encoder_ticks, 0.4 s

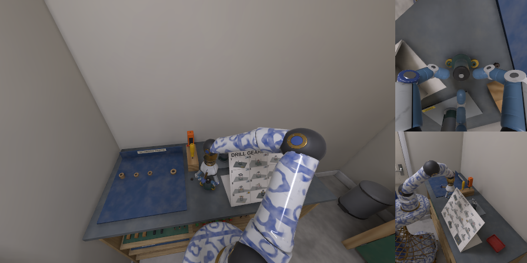R joints -129 -44 -111 122 -53 54 19, 440 22 85, 0 0 -100, 86 51 0, 47, tips 0 -31 132, 27 16 133, -27 16 133. Torso joints 575. Base. Camera 26 139 753, 78 -11 -61, -13 -99 0
579,1550,787,3434,1440,2662,2264,47,0,-31,132,27,16,133,-27,16,133,575,0,0,2048

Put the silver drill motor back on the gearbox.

574,1546,780,3436,1431,2655,2269,47,0,-31,132,27,16,133,-27,16,133,575,0,0,2048
